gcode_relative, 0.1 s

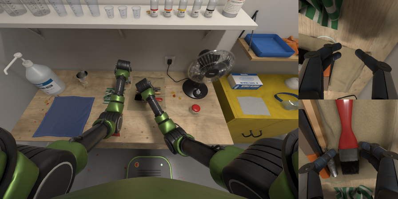R 593 26 928, 0 0 -100, -99 10 0, 56, tips 0 -37 145, 12 36 147, -12 36 147. L 728 173 972, 6 1 -100, 98 17 6, 30, tips 0 24 146, 12 -23 146, -12 -23 146. Base. Head 0 58. Camera 104 1 1677, 53 0 -85, 0 -100 0

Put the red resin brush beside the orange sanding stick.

T1 G91 G1 X-0.1 Y0.0 Z-2.2 A0.0 B0.0 C0.0 S56.9
T2 G91 G1 X0.0 Y0.0 Z0.0 A0.0 B0.0 C0.0 S30.1
